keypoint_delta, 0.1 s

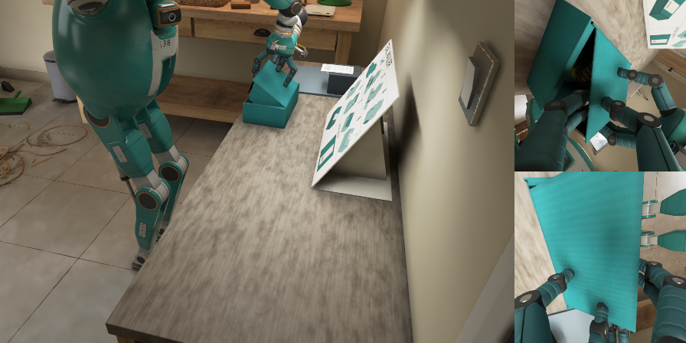R 62 474 1225, -16 98 6, -93 -17 32, 85, tips 0 -46 145, 12 55 147, -12 56 146. L 78 465 1280, -31 55 -77, 37 -68 -63, 1, tips 0 9 143, 12 -9 146, -12 -10 145. Base. Camera 1383, 1 57 82, 100 -2 0

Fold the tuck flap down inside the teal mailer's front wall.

R502505498480498508513501497t500503501i500491501m500491501 L498498498497503504500497498t500489497i500529481m500511494
